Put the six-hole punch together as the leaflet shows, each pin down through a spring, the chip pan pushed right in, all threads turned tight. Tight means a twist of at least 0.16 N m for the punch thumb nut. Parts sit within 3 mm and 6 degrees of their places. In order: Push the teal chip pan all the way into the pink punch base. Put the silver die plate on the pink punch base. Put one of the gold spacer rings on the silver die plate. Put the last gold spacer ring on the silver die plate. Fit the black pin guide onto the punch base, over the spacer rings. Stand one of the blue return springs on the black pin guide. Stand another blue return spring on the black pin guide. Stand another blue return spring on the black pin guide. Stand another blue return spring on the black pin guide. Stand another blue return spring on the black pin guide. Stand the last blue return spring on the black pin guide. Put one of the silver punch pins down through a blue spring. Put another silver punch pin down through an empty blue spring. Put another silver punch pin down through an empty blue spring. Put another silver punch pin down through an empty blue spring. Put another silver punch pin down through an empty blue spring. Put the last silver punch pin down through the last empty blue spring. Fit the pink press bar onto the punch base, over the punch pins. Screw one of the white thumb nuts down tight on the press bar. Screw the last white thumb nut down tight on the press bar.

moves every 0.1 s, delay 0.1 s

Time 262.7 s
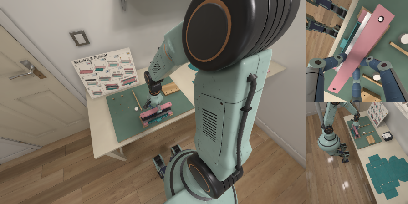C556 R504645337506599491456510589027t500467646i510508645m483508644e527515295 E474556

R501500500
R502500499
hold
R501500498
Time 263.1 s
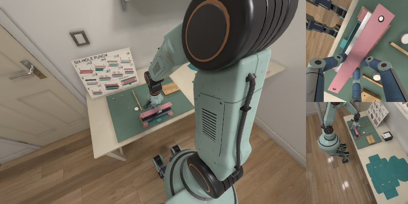C556 R504645337505599491456510589027t500468646i510508645m483508644e528515294 E474556

R500500498
R500500498500500500500
R499500498
R499500499
R499500500
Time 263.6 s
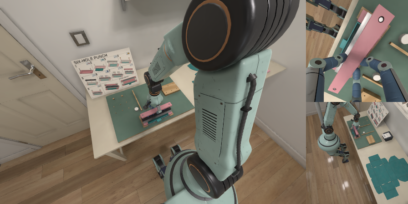C556 R504645337505600492456510589027t500468646i510508645m483508644e527515294 E474556

R500500501
hold
R501501500
hold
hold
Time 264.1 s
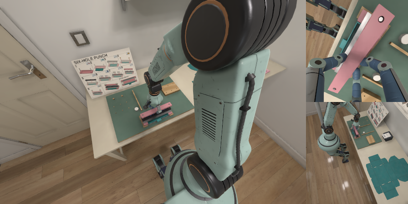C556 R504645337505599492456510589027t500468646i510508645m483508644e527515295 E474556

hold
hold
R500504499
R500508499
R500506499
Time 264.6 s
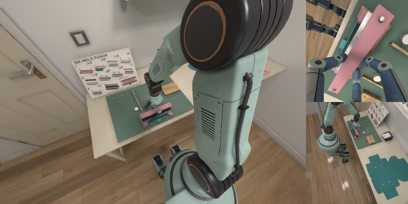C556 R504647337505599492456510589027t500468646i510508645m483508644e527516296 E474556

hold
hold
R500502500t500508498i499496499m500497500
Rt500499500i500499500m501500500
Rt500498500i502501500m498501500
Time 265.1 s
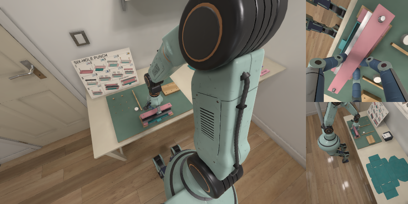C556 R504647337505599492456510589027t500467646i510509645m483508644e526516296 E474556

Rt500496500i504502500m496502500
Rt500492500i515507501m488506501
Ri523510501m487508502
Rt500499500i517507501
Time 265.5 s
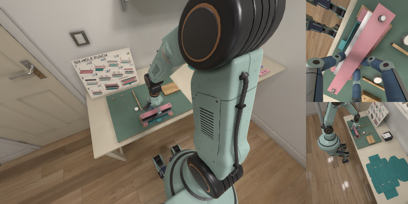C556 R504648337505599491456510589044t500460647i518513645m476513644e526516296 E474556

Rt500505500m495504502
R500499500i502501501
hold
R500497500
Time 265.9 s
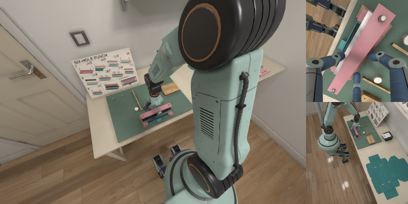C556 R504648337505599491456510589057t500463647i531518646m469518646e526516296 E474556

R500495500
R500492500
R500489500
R500490500
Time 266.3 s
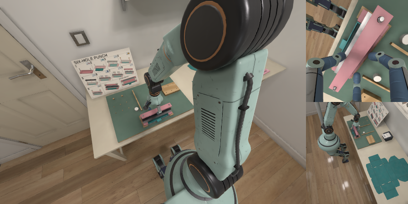C556 R504645337505599492456510589057t500464647i531518647m469518647e528514294 E474556

hold
R500499500
hold
hold
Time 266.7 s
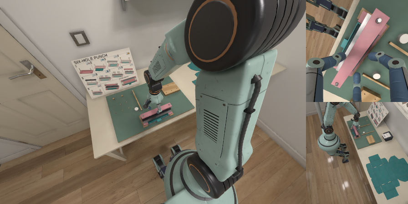C556 R504643337505599491456510589057t500464647i531518647m469518647e528514293 E474556

R497490501500493500500t500505500i496497500m504498500
R493482502500485501500
R488487503500475502500t500505500i496497500m504498500
R484497504499467503500t500506498i491495497m509495497
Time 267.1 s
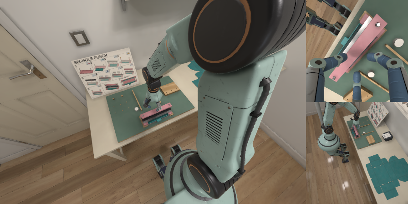C556 R501638338506600493437509577048t500469646i528516647m472516647e529513291 E474556

R482503505499463503500t500501500i499499500m501499500
R482506505499462504500m499500501
R483508504499462504500
R483508504500463503500
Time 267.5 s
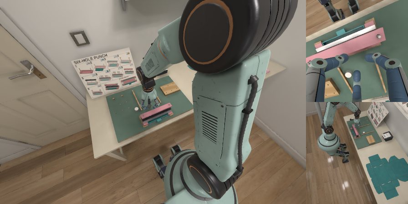C556 R493640340504600494405506530044t500470646i526514646m474515647e525515294 E474556

R482509505500462503500
R482509505500462503500
R483509504500463503500
R483509505501463503500
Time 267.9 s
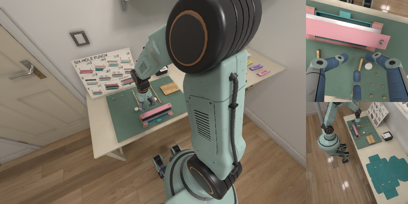C556 R486644342503600495404502473044t500470646i526515647m474515647e520518297 E474556

R483510505501462502500
R483509505501462502500
R483509504501463502500
R483509504501463502500
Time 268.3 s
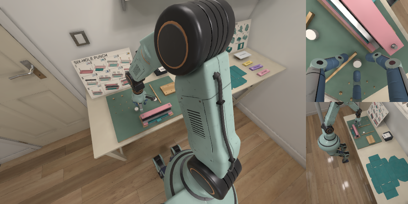C556 R478648344502600498434500425044t500470646i526515647m474515647e516522300 E474556

R483510505501462502500
R483513505501463501500
R486517504501470501500
R490519503501479501500
